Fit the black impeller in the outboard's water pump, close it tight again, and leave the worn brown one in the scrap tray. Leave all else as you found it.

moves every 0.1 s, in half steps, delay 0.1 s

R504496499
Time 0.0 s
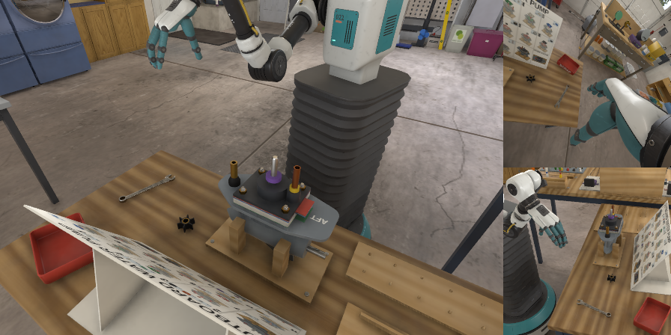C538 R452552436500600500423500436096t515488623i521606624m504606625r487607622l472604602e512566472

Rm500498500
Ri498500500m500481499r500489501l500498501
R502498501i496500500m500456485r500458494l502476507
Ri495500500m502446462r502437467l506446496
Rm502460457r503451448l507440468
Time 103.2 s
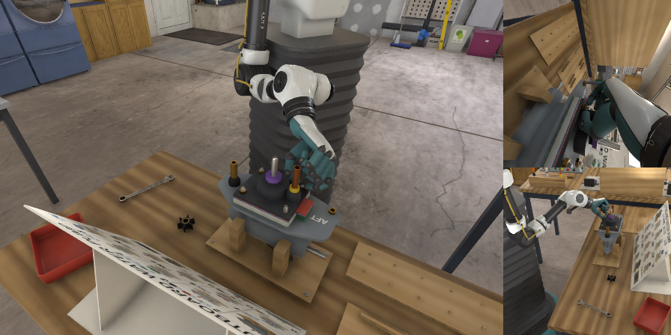C538 R523589353451570448573500432007t517531608i518561607m506543570r491540562l479539555e509576465

R505496498499600502500
R503496497499604502500i500501500m500500502r500500502l500500502
R501494498499592502500t500506499i500496500m500500504r499500504l500500504
R501494498499562502500
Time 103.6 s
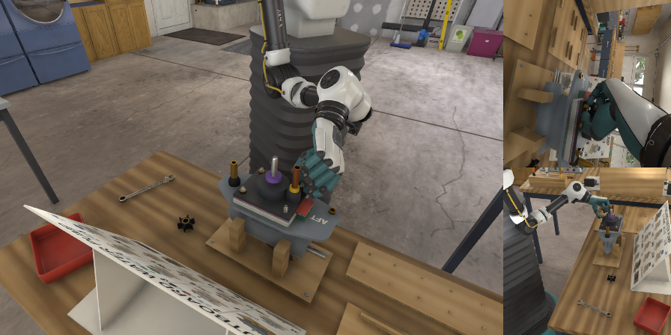C538 R523589354430570488518501402007t517531607i518562607m506543571r491540563l479539557e528571453

R500494500499528502500i500495500
R501496503t500498500
R501496504500484500500t501503498i501496498
R501498504500450500500t502509494i502491494m500500497r500500497l500500498
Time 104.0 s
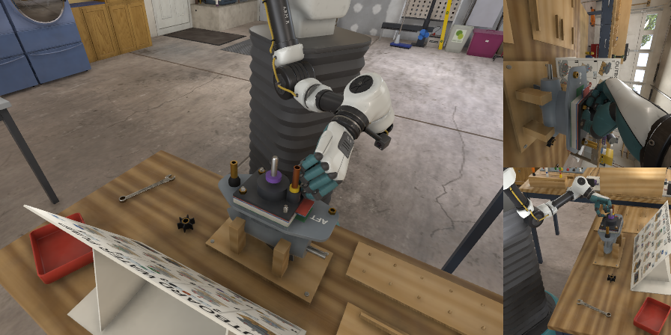C538 R523589354428569501499500400002t517534607i518559608m506543574r490540566l479539559e530570450

R500498506500418500500t502514492i503487491l501500497
R500498506500402500500i502488493m500500497r500500497
R498498506500398500500t503515492i503486493m500500497r500500497l501501498
R498498506500404500500m500500497l501501498
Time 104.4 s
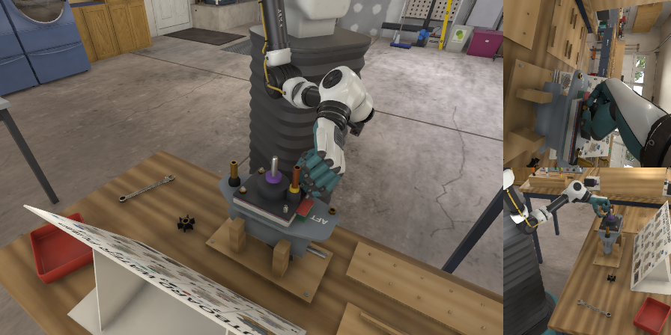C538 R523589353437570466548501412001t517534606i518558607m506543570r490540562l479539556e516575463

R499498504498410499500t502514492i502488493r500500498l500500498
R499498504498434499500t501506497i501494497m500500501r500500499l500499500
R499498502500464500500t500499500i500501500r500500501l500500501
R501498503t500497500i499502500
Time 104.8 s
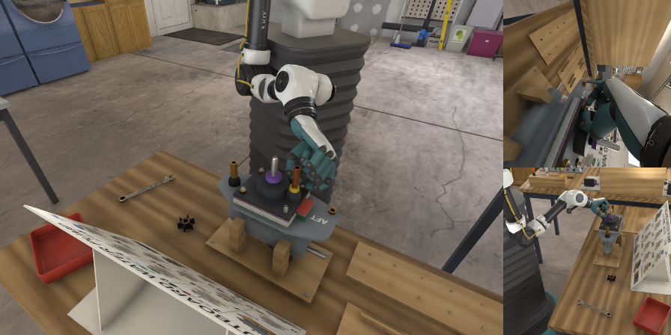C538 R524589352461569439584500446001t517534607i519558607m506543569r490540560l479539555e496575465

Rt500495501i500504500
Rt500497500
Ri500502500m500500501r500500501l500500501
Ri499501500m500500503r500500502l500500502
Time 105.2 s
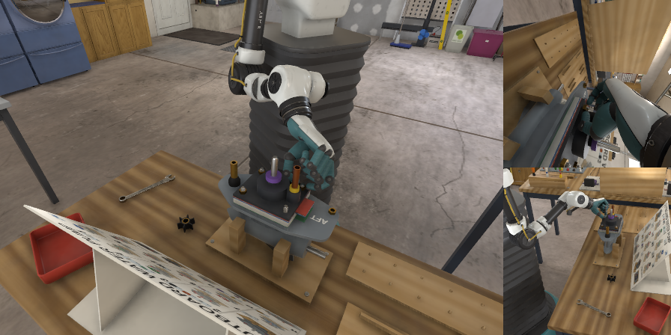C538 R524589352463570439586501448007t517531607i518562607m506543570r490540562l479540556e496575464

Rm500500503
Ri499501501r500500502l500500502
Rm500500502r500500502
Ri500501500r500500502
hold
Rm500501501l501499501
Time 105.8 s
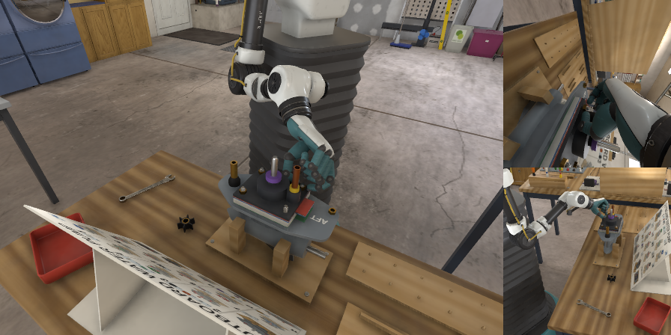C538 R524589352463570439586501448008t517531606i518564608m506543574r490540566l478540559e496575464

R502498501500510500500
R502498501500536500500
R504498499500564500500
R506498500500584500500
R507498498499596502500
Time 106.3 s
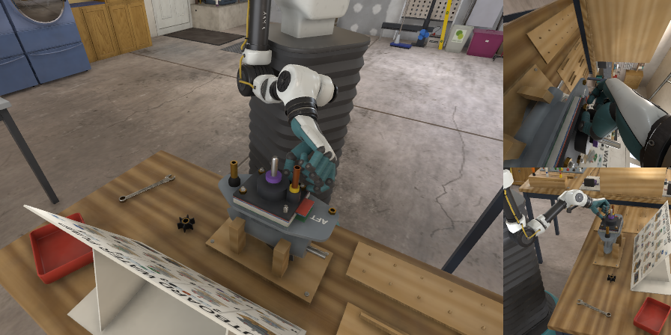C538 R523589353448570451569500428008t517531606i518564608m506544574r490540566l479539560e512575464

R505496498499600502500
R503494497499602502500t500501500i500499500
R501494498499580502500t500505500i500495500
R500494500499550502500
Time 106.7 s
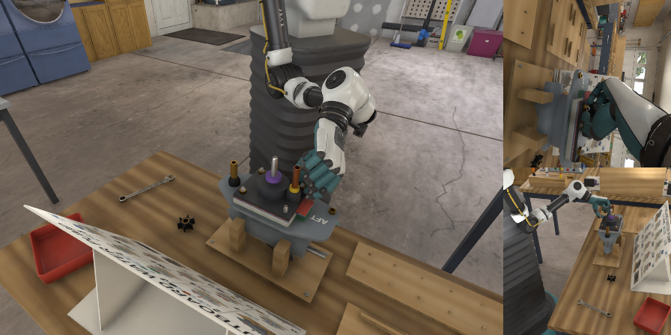C538 R523589354429570492512501401007t517531606i518563608m506544574r490540566l479539560e529571452

Ri501495500
R501496504500502500500t501497500i501495500
R501496504500474500500t501498499i500499499
R501498504500438500500t501504497i501494496m500500498r500500499l500500499
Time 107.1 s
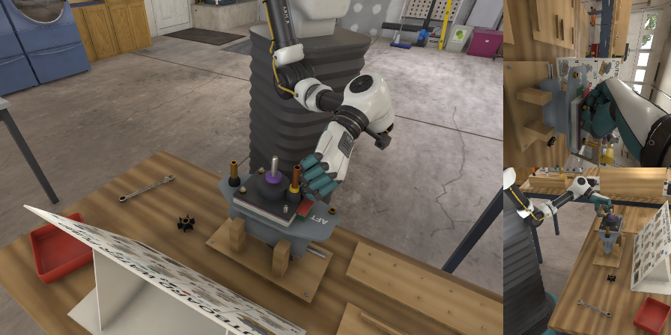C538 R523589354428570501500501400003t518533607i518559609m506544574r490540566l479539560e529570451

R498500506500410500500t501512494i502489493m500500497r500500497l500500497
R497498508498400499500m500500497
R498496506498400499500t501513494i502488494m500500497r500500497l501500497
R496496505497404501500i503487493m500500497r500500497
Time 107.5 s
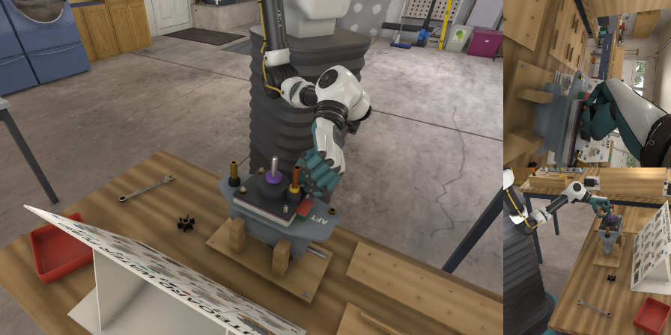C538 R523589353436570469545501410003t518534606i518558607m506544572r490540563l479539557e520574461

R497496503497414501500t501510495i502490495r500500498
R499496502499442502500t501503498i501496498m500500501r500500501l500500501
R499496502500476500500t500499500i500501500m500500502
R500498500500522500500t500496502i500503500
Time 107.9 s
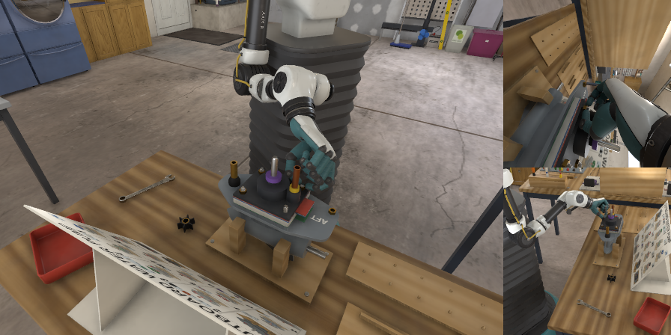C538 R524589352462569439585501447002t518534606i518558607m507544570r490540562l479539556e497575465

R503498499500558500500t499496500
R504498499500584500500t500498499
R504498499500594500500t500500499
R505496498499600502500
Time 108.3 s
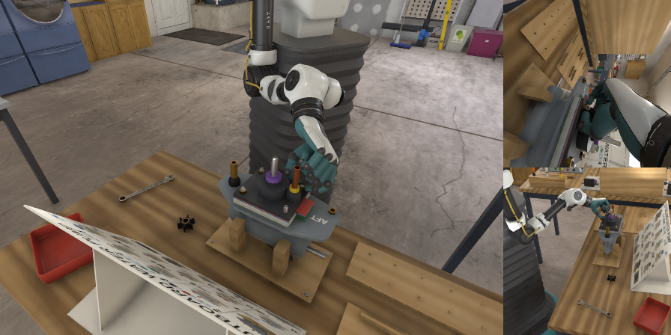C538 R523589353442570458559500420007t518531606i518561607m507544571r490540563l479539557e516575463

R503496497499604502500
R503494499499586502500t500505500i500496500m500500503r500501503l500500503
R500494500499554502500
Ri500495500
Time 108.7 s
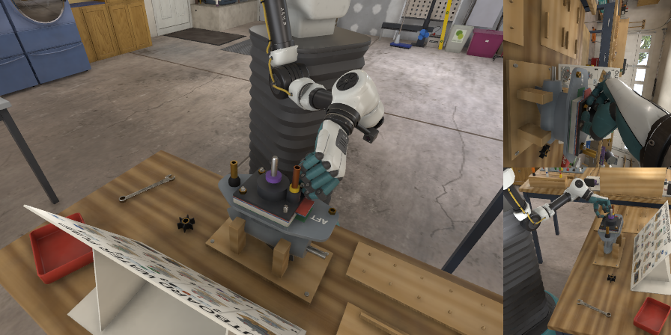C538 R523589354428570498504501400004t518533606i518560608m507544572r490540564l479539558e530570450

Rt500501499i500498499
R501496504500478500500t501502498i501497498m500500499r500500499l500500499
R501498504500442500500m500500498r500500498l500500498
R500498506500412500500t500504498i501496498m500500497r500500497
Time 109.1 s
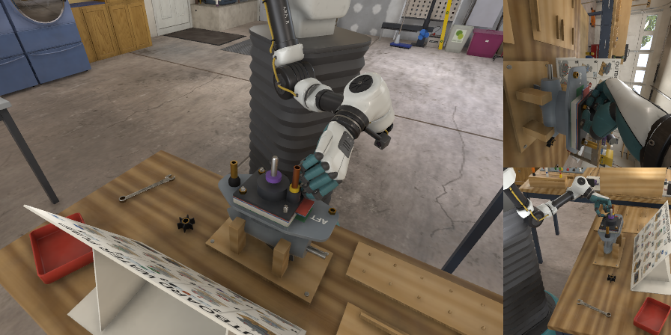C538 R523589354428569496507501400003t518534606i518559607m507544573r490541565l479539559e528571454

R498498506500400500500i501495498l500501498
R496498505498400499500t500505499m500500498r499500498
R499498504498406499500t500505498i501493497m500500498l500501498
R499498502498414499500t500504498i501494497
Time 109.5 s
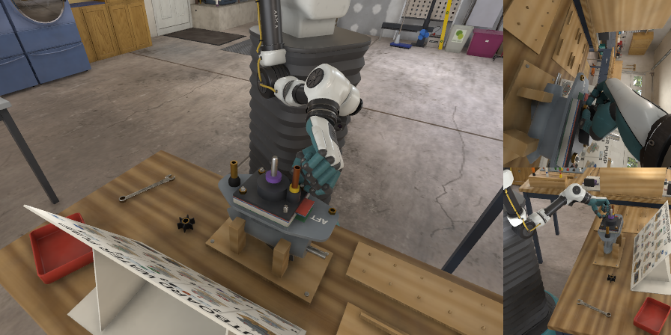C538 R523589353441570459558501418002t518534605i519559608m507544570r490541562l478540557e515575463

R500498500500440500500t500501500i500498499m500500501r501500500l501500500
Rt500499500i500501499r501500501l500499501
R503498499500518500500t500496501i500503500
R504498499500556500500i500503500
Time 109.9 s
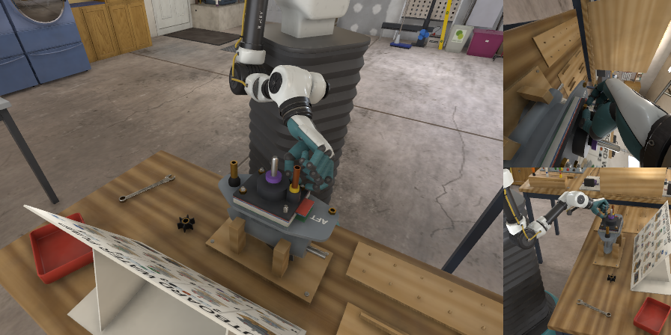C538 R523589352462569439585500448003t518534605i518560608m507544570r491540562l478540556e498575465

R506498500500582500500
R506496500502594501500t500499500i500502500
R505496498500600500500m500500502r500500502l501500502
R503496497499604502500i499501500m500500503
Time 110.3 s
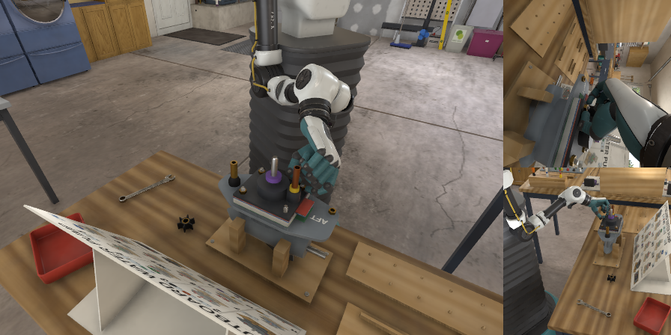C538 R523589353437570467548501412007t518531606i518563608m507544571r491540563l478539557e521574460

R501496498499590502500t500504501i500495500m500500503r499500503l501500503
R500494500499558502500t499504501
R499494502499526502500i500495500l500500501
R501494503499504502500t500498500i501495500
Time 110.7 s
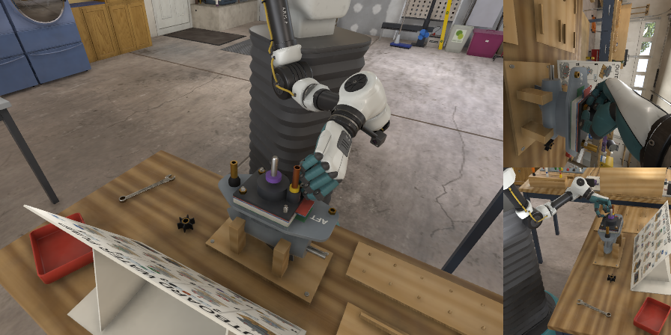C538 R523589354428570501500501400003t518534607i518560608m507544574r490540566l479539560e530570450

R501494503500482500500t500500499i500498499
R501498504500446500500t501506496i502493495m500500498r500500498l500500498
R500500506500416500500t501513493i502488492m500500497r500500497
R497498508500400500500t502514493i503487492m500500497l501500497
